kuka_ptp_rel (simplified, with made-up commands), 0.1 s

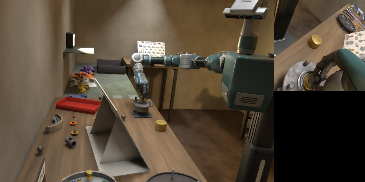R joints 74 56 -76 76 118 -97 -99, 500 -275 128, -3 -1 -100, -51 86 1, 17, tips 15 30 124, 24 64 125, 6 61 125, -11 43 56, -22 42 51. Torso joints 737. Base. Camera 342 1030 555, 14 -95 -29, -98 -17 8

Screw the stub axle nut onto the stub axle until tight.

PTP_REL {A1 -0.33, A2 0.07, A3 0.00, A4 0.07, A5 -0.11, A6 0.26, A7 -0.18}
GRIP(2.2)
